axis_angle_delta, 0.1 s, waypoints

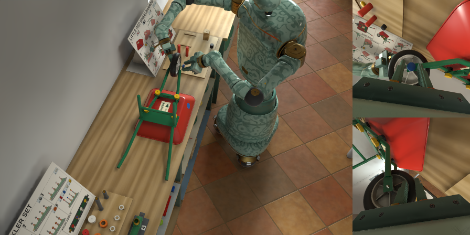R 548 -159 966, 4 83 -55, -31 -52 -80, 20. L 515 -82 1012, 42 -64 -64, 67 70 -25, 32. Base. Camera 1188 1108 2391, -27 -53 -80, -89 46 0

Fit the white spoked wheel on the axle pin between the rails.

right position: 0.0 0.0 0.1; rotation: 0.57 0.26 0.78 0.5; gripper: 0.0
left position: -1.0 0.9 -0.4; rotation: 0.01 -0.46 -0.89 0.2; gripper: 0.0
base: 0.0 0.0 0.0
